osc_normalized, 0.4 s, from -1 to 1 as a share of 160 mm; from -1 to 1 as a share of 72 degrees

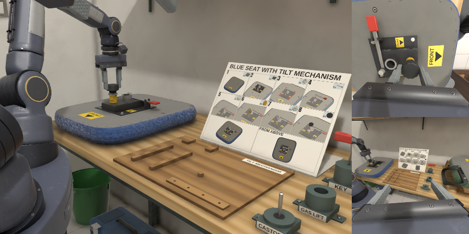R 283 -345 416, 62 67 -41, 75 -66 5, 110. L 317 527 168, 0 1 -100, -92 -39 0, 45. Base. Camera 248 -724 391, 24 93 -28, 97 -25 0

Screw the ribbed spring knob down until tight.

[0.000, 0.002, 0.000, 0.000, 0.000, 0.000, -1.00, 0.001, 0.002, -0.002, 0.001, 0.001, -0.508, -0.09, 0.000, 0.000, 0.000]
